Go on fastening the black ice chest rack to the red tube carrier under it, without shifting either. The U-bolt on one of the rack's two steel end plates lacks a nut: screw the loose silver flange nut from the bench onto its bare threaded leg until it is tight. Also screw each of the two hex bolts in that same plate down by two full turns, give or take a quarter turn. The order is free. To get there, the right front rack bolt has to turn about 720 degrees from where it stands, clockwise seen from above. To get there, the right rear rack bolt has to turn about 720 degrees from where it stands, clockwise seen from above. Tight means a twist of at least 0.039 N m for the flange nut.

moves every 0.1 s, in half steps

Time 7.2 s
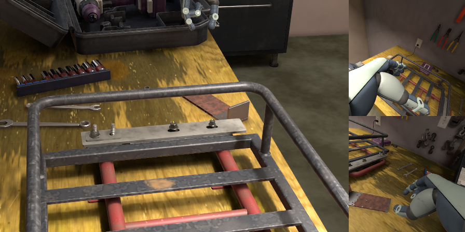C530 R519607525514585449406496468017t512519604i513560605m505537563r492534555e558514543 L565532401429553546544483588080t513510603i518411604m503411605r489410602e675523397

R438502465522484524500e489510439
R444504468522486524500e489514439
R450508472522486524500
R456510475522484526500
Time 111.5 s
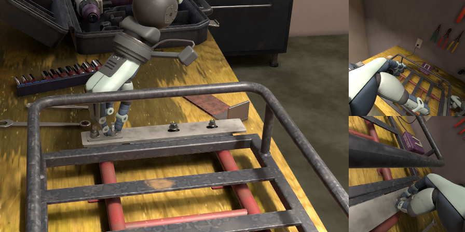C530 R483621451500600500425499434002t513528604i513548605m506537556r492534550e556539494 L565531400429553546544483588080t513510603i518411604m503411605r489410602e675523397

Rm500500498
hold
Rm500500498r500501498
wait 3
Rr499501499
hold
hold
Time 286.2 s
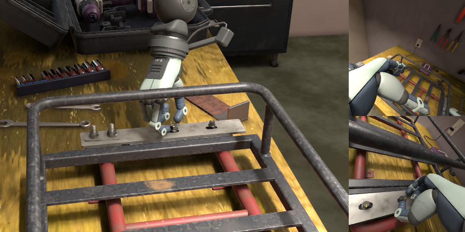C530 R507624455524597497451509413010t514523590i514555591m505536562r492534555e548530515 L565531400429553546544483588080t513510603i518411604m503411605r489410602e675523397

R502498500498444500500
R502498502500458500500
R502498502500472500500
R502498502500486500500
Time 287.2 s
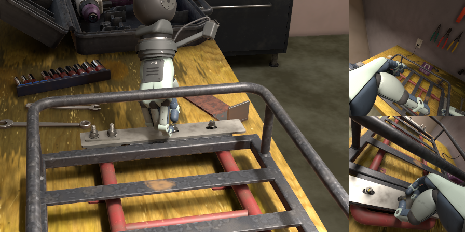C530 R507624455524597503478509403008t514524590i515554591m505536562r492534555e544537516 L565531400429553546544483588080t513510603i518411604m503411605r489410602e675523397

Rt500504500i500495500
Ri500495500
Ri500495500
Rt500497500i500495500
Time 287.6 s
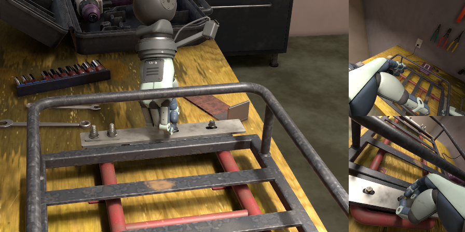C530 R507624455524597503478509403002t514528590i515548592m505536562r492534555e544537516 L565531400429553546544483588080t513510603i518411604m503411605r489410602e675523397

Rt501502499i501496498
Rm500500499r500500499
Rt501504498i501496497m500500498
Rt501504498i501495497r500500498
Rt500505498i501494497m500500498
Ri501493497
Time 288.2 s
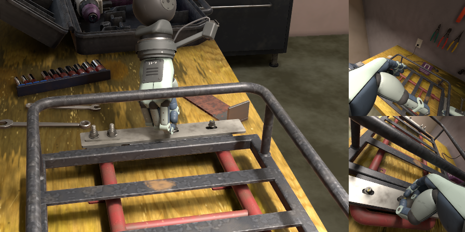C530 R507624455524597503478509403001t515528590i516547592m505536560r492534553e544537516 L565532400429553546544483588080t513510603i518411604m503411605r489410602e675523397

Rt500506498r500500499
Rt501507497i502492496m500500499
hold
Rt501508496i501491495r500500499
hold
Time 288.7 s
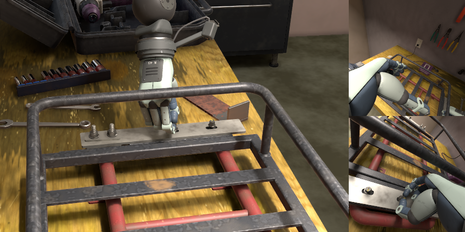C530 R507624455524597503478509403001t515528590i517547592m505536559r492534552e544537516 L565532400429553546544483588080t513510603i518411604m503411605r489410602e675523397

Rt501510495i501490494m500500499
hold
Rt502511494i503489493r500501499
hold
Rt502512493i503488492m500501499
hold
Rt502514493i503487492r500500499
R502500504500504500500t502514492i503486491
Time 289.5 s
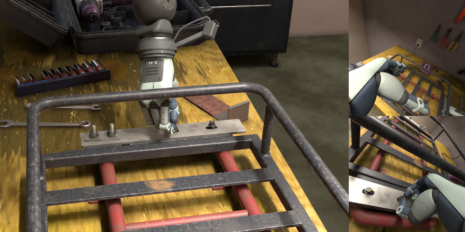C530 R507624455524597503478509403002t514528590i515547592m505537557r492535550e544537516 L565532400429553546544483588080t513510603i518411604m503411605r489410602e675523397

R502500504500518500500
R504500504500532500500t502515491i503485490m500500499
R504500504500538500500
R504498504500538500500t503516491i503484489
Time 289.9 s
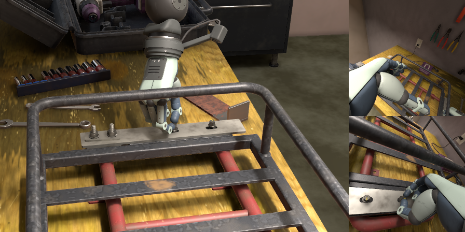C530 R507624455524597499459509409001t513528590i516547592m506537556r492535550e546533516 L565532400429553546544483588080t513510603i518411604m503411605r489410602e675523397

R504498504500538500500
R504498504500538500500t505517490i503483488m500500499r500500499
R504498504500538500500
R504500504500538500500t506518489i503482486
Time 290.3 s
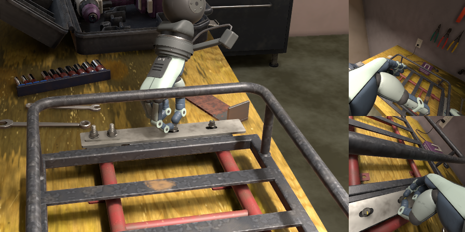C530 R507624455523597491432509427000t511529590i516547592m506537555r492535549e550528515 L565532400429553546544483588080t513510603i518411604m503411605r489410602e675523397

R504500504500538500500
R504500504500538500500t507518488i504481485
R504500504500540500500
R504500504500540500500t508520487i504480483m500500499r500501499
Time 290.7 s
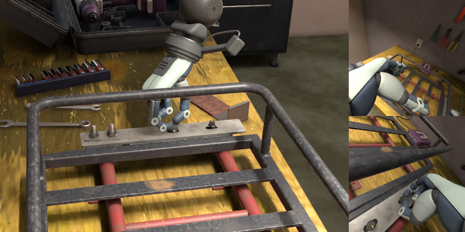C530 R507624455519597485414509449000t510529590i516547593m506537555r492535549e554525512 L565532400429553546544483588080t513510603i518411604m503411605r489410602e675523397

R504500504500540500500
R504500504500540500500t509521486i505479482
R504500504500540500500
R504500504500540500500
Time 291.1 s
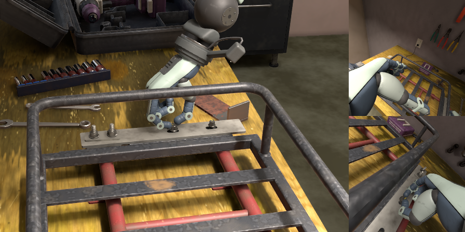C530 R507624455513597480403508476000t511529590i516547593m506537554r492536548e558524508 L565532400429553546544483588080t513510603i518411604m503411605r489410602e675523397

R506500504500538500500t509522485i505478481m500500499r500500499
R506500502500538500500
R506500502500540498500t509523484i506477480
R506500502500540498500t509524483i506477479
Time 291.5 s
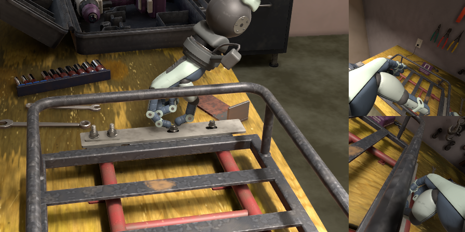C530 R507624455507597477400509505000t511529590i516547593m506537553r492536547e562524502 L565532400429553546544483588080t513510603i518411604m503411605r489410602e675523397

R506500502500536500500
R506500502500528500500
R506500502500516500500
hold
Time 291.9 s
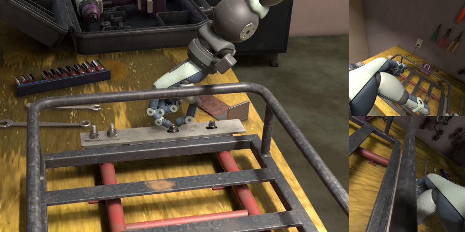C530 R507624455503597476403508521000t511530590i516547593m506537553r492536547e564525499 L565532400429553546544483588080t513510603i518411604m503411605r489410602e675523397

hold
R502498504500500500500
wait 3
Rt510524482m500501499
hold
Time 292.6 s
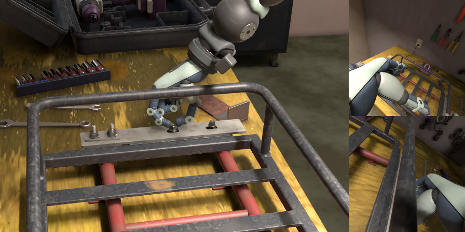C530 R507624455502597476403508521000t511529590i516547593m506538553r492536547e564525499 L565532400429553546544483588080t513510603i518411604m503411605r489410602e675523397

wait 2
Rt508522484i505479482
Rt504511494i502489493
Rt499500500i500500501
Rt500499500i500501500
hold
R500500502t500498500i500502500
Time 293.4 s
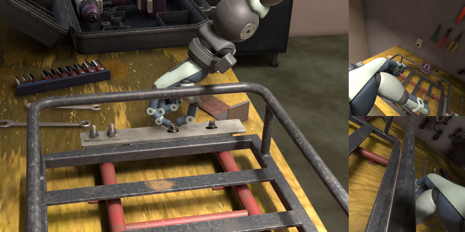C530 R507624456503597476403508521002t512529591i516548593m506538552r492536547e564525499 L565531400429553546544483588080t513510603i518411604m503411605r489410602e675523397

Rt500497500i500502500
Rt500494500i499507500m500499502r500499501
Rt501494500i499507499m500499505r500499504
Rt502497500m500498506r500498505
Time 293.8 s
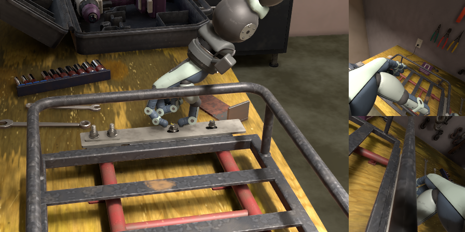C530 R507624455503597476403508521009t512523590i515553593m506537555r492535549e564526498 L565532400429553546544483588080t513510603i518411604m503411605r489410602e675523397

Rt502500500m500499506r500499505
Rm500500505r500499504
Rr500500503
hold
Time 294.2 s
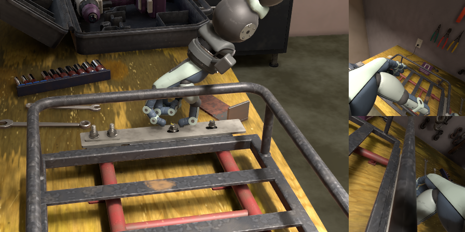C530 R507624455503597476403508521010t514523591i515556592m506536561r492534554e564526498 L565532400429553546544483588080t513510603i518411604m503411605r489410602e675523397

hold
R502498502500490500500m500500501
R504500500500474498500
R502500502500458498500
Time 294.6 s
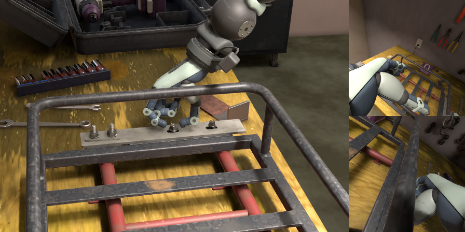C530 R508624455507597477401509508010t514523590i515556592m506537562r492534555e563525500 L565532400429553546544483588080t513510603i518411604m503411605r489410602e675523397

R500500504500444500500
R498500502498432500500
R498500502498426500500
R498498502500424500500
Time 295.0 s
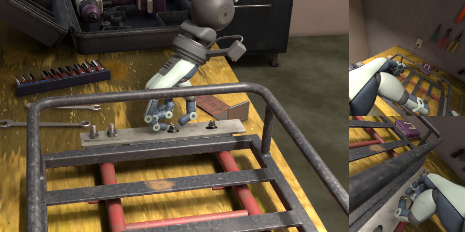C530 R507624455517597483410509458010t514523590i515556592m506537562r492534555e556524509 L565531400429553546544483588080t513510603i518411604m503411605r489410602e675523397

R498498500500424500500
R500498500498424500500
R500500500498424500500
R500500500500430500500
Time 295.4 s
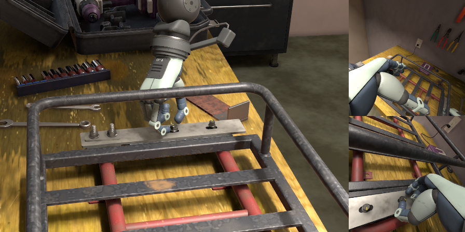C530 R507624455524597495447509416010t514523590i515556592m506537562r492534555e548530516 L565531400429553546544483588080t513510603i518411604m503411605r489410602e675523397

R500498502500438502500
R502498500498452502500
R504500500500466500500
R502498502500482500500
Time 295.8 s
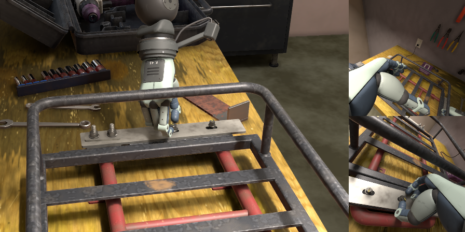C530 R507624455524597503477509403010t514523590i515556592m506537562r492534555e544536516 L565532400429553546544483588080t513510603i518411604m503411605r489410602e675523397

R502498502
hold
hold
Ri500499500
Rt500504500i500495500
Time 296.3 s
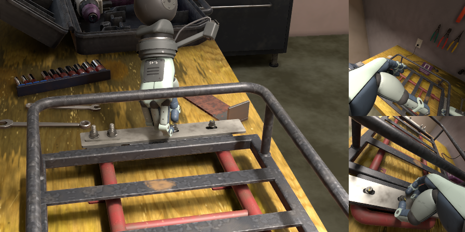C530 R507624455524597503478508403010t514523591i515555592m506537562r492534555e544537516 L565531400429553546544483588080t513510603i518411604m503411605r489410602e675523397

Rt500505500
Ri500494500
Ri501494500
Ri501494500
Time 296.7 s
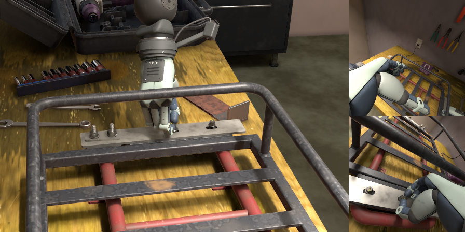C530 R507624455524597503478508403002t514528591i515549592m506537562r492534555e544537516 L565531400429553546544483588080t513510603i518411604m503411605r489410602e675523397

Rt500496500
Rt501501498i501496497m500500499
Rm500500498r500500499
R502500504t501504499i501495497
Rt500504499r500500498
Rt500505499i501494497m500500499
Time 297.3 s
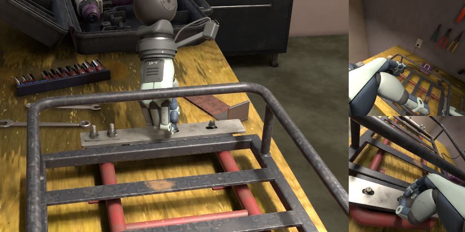C530 R507624455524597503478508403002t515528590i516547592m506537561r492534554e544537516 L565531400429553546544483588080t513510603i518411604m503411605r489410602e675523397

Rt500505498i501493496m500500498
Rt500506498i501492496r500500499
hold
Rt501507497i502491495
Rt501508496m500500499
Ri501490494r500501499
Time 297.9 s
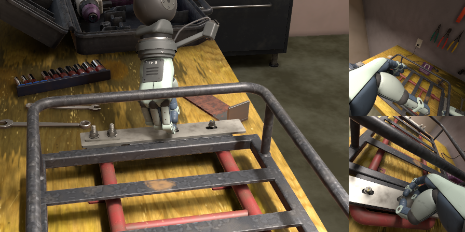C530 R507624455523597503478508403001t515528590i518547592m506537559r492534552e544537516 L565532400429553546544483588080t513510603i518411604m503411605r489410602e675523397

hold
Rt500510495i498489493
hold
Rt502511494i499488492m500500499r500500499
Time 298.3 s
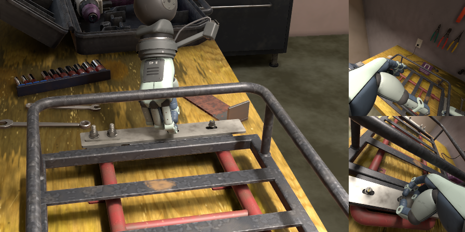C530 R507624455524597503478508403001t514528590i519547592m506537558r492535552e544537516 L565532400429553546544483588080t513510603i518411604m503411605r489410602e675523397

hold
Rt503512493i501487491
hold
Rt503514492i503486491m500500499
R500500506500510500500
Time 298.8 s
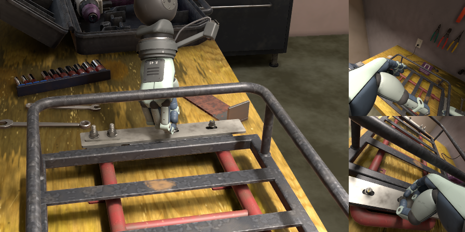C530 R507624455524597503478508403002t514528590i515547592m506537557r492535551e544537516 L565532400429553546544483588080t513510603i518411604m503411605r489410602e675523397

R502500506500526500500t503515491i503485490r500500499
R502500506500538500500
R502500506500540500500t504516490i503484489
R504500506500540500500
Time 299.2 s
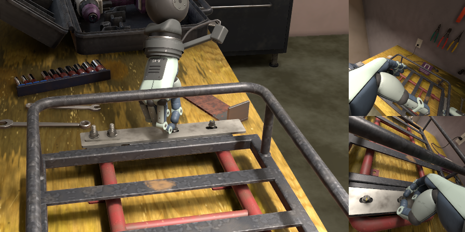C530 R507624455524597498459508409001t513528590i516547592m506537556r492535550e546532516 L565532400429553546544483588080t513510603i518411604m503411605r489410602e675523397

R504500504500538500500t505517490i503483489m500500499
R504498504500528500500
R504498504500516500500t506518489i504482487r500501499
R504500504500518500500
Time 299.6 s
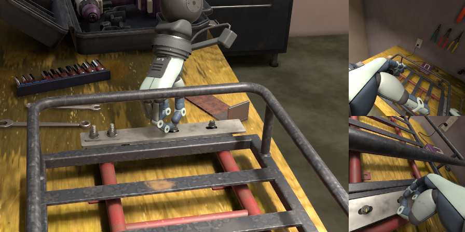C530 R507624455523597493439508421000t513529590i516546592m506537555r492535550e549529516 L565532400429553546544483588080t513510603i518411604m503411605r489410602e675523397

R504500504500530498500t506519488i504481486
R504500506500538500500
R504500506500540500500t507520486i505481484m500501499
R504500504500540500500
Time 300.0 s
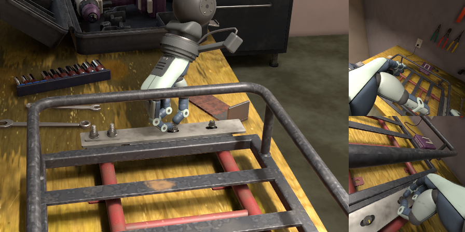C530 R507624455520597487421508440000t512529590i516546593m506537555r492536549e552526514 L565532400429553546544483588080t513510603i518411604m503411605r489410602e675523397

R506500504500540500500t507521485i505480483r500500499
R506500504500540500500
R506500504500540498500t507522484i505479482m500500499
R506500504500540498500
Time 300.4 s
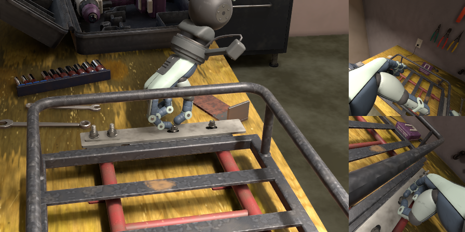C530 R507624455516597481407508465001t512529590i516547593m506538554r492536548e556524510 L565532400429553546544483588080t513510603i518411604m503411605r489410602e675523397

R506500502500538500500i506478481
R506502502500538500500t508523483i506477480
R506502502500536500500
R506500502500524500500t508524481i506477479m500500499r499500499
